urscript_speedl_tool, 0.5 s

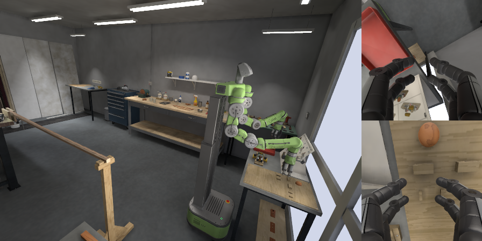R 885 710 1055, 1 100 -1, -52 0 -86, 50, tips 18 -33 147, 18 33 147, -18 33 147, -18 -33 147. L 1081 631 1581, 0 100 0, 89 0 46, 26, tips 18 21 146, 18 -21 147, -18 -21 147, -18 21 147. Base. Camera 766, 3 32 95, 100 -8 0

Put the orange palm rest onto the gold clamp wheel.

speedl(in_tool([0.140, 0.032, 0.035, 0.00, -0.05, -0.06]), a=5) # right
rq_move(153) # right
set_thumb([0.000, 0.000, 0.000]) # right
set_index([0.000, 0.000, 0.000]) # right
set_middle([0.000, 0.000, 0.000]) # right
set_ring([0.000, 0.000, 0.000]) # right
speedl(in_tool([0.000, 0.001, 0.000, 0.00, 0.00, 0.00]), a=5) # left
rq_move(203) # left
set_thumb([0.000, 0.000, 0.000]) # left
set_index([0.000, 0.000, 0.000]) # left
set_middle([0.000, 0.000, 0.000]) # left
set_ring([0.000, 0.000, 0.000]) # left
set_base([0.000, 0.000, 0.000])
